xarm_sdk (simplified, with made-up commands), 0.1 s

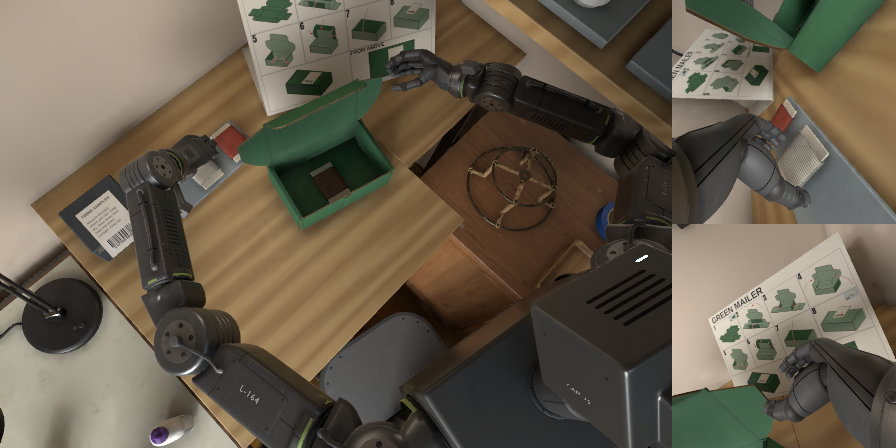R 599 -220 154, 34 87 -35, 91 -40 -12, 40, tips 12 13 105, 17 66 105, 3 66 105, -11 66 102, -23 68 92. L 689 197 36, 29 7 -95, -24 97 0, 69, tips 12 1 104, 17 -80 105, 3 -80 105, -11 -80 102, -23 -81 90. Base. Camera 217 225 943, 22 -21 -95, -54 -84 6
right.set_servo_cartesian([599.3, -220.0, 154.4, -161.4, -68.0, 48.9])
right.set_gripper_position(421)
right.move_thumb(12.5, 13.1, 104.6)
right.move_index(17.2, 65.5, 105.2)
right.move_middle(3.2, 65.6, 104.8)
right.move_ring(-10.5, 65.8, 102.3)
right.move_little(-22.9, 67.7, 91.7)
left.set_servo_cartesian([689.0, 196.7, 36.4, -179.9, 17.7, -166.0])
left.set_gripper_position(724)
left.move_thumb(12.2, 1.4, 104.3)
left.move_index(17.2, -79.6, 105.1)
left.move_middle(3.4, -80.0, 105.4)
left.move_ring(-10.9, -80.3, 102.5)
left.move_little(-23.1, -80.6, 89.5)
base.move(0.0, 0.0, 0.0)

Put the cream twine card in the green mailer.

right.set_servo_cartesian([599.4, -220.0, 154.0, -161.3, -68.0, 48.8])
right.set_gripper_position(426)
right.move_thumb(12.9, 12.6, 104.3)
right.move_index(17.2, 65.7, 105.2)
right.move_middle(3.2, 65.7, 104.7)
right.move_ring(-10.5, 65.9, 102.3)
right.move_little(-22.9, 67.9, 91.7)
left.set_servo_cartesian([688.8, 196.5, 22.4, -179.9, 17.8, -165.9])
left.set_gripper_position(727)
left.move_thumb(12.2, 0.7, 104.3)
left.move_index(17.2, -79.4, 105.1)
left.move_middle(3.4, -80.6, 105.4)
left.move_ring(-10.9, -80.4, 102.4)
left.move_little(-23.2, -81.0, 89.6)
base.move(0.0, -0.1, 0.0)
